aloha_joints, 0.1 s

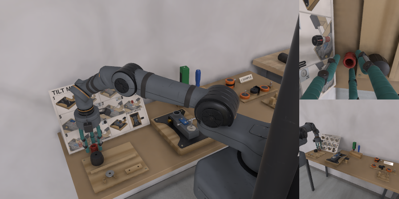R joints -21 -13 76 44 -21 66 -117, 645 344 37, 7 0 -100, -70 -71 -5, 48. Torso joints 827. Base. Camera -222 477 772, 77 -38 -52, -47 -88 -5
[-0.370, -0.232, 1.328, 0.771, -0.362, 1.152, -2.049, 0.38, 0.827, 0.000, 0.000, 0.000]

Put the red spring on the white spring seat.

[-0.371, -0.231, 1.329, 0.768, -0.363, 1.154, -2.050, 0.19, 0.826, 0.000, 0.000, 0.000]
